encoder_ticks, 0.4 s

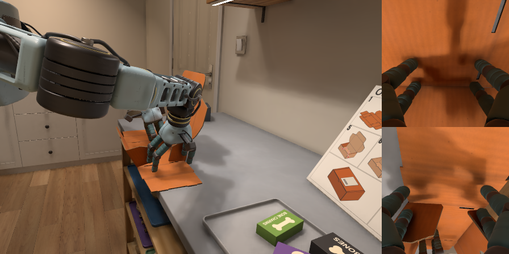R joints 71 50 -85 95 93 -69 -147, 479 -158 34, -5 34 -94, -99 -15 -1, 93, tips 18 -55 131, 19 54 131, -19 54 131, -19 -57 130. L joints 58 23 -74 93 49 -88 -26, 502 48 21, 23 -1 -97, 2 100 -1, 74, tips 18 46 131, 19 -44 131, -19 -44 132, -19 44 132. Torso joints 690. Base. Camera 261 -812 335, 38 88 -28, 92 -39 3
2852,2612,1078,3125,3111,1259,374,93,18,-55,131,19,54,131,-19,54,131,-19,-57,130,2712,2307,1212,3108,2607,1050,1748,74,18,46,131,19,-44,131,-19,-44,132,-19,44,132,690,0,0,2048

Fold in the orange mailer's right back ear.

2882,2463,1034,3144,2971,1223,684,93,18,-55,131,19,55,131,-19,55,131,-19,-53,131,2707,2304,1203,3101,2596,1057,1749,74,19,45,131,19,-45,131,-19,-44,131,-19,44,131,690,0,0,2048
